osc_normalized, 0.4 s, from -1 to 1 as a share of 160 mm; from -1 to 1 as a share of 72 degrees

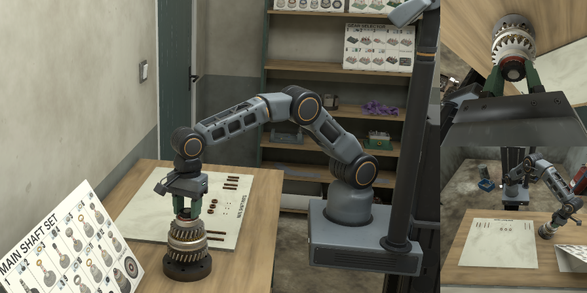R 517 318 179, 0 0 -100, 95 -32 0, 41. Base. Camera 269 1510 793, 13 -93 -34, -99 -15 2

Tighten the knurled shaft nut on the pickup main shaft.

[0.001, 0.004, -0.001, 0.001, 0.000, 0.004, -0.19, 0.000, 0.000, 0.000]
